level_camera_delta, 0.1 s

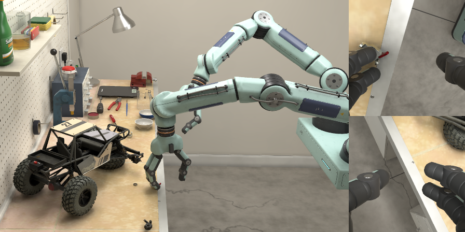R 46 722 1781, -40 79 -47, -88 -19 43, 45, tips 0 -35 177, 15 32 178, -15 33 178. L 16 824 1520, 8 100 1, 91 -8 40, 78, tips 0 51 176, 15 -50 178, -15 -49 178. Camera 860, 2 36 93, 100 -4 0

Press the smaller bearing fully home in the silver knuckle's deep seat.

R500500500500500500501t500500500i500500500m500500500 L501509499500500499501t500500501i500500500m500500500
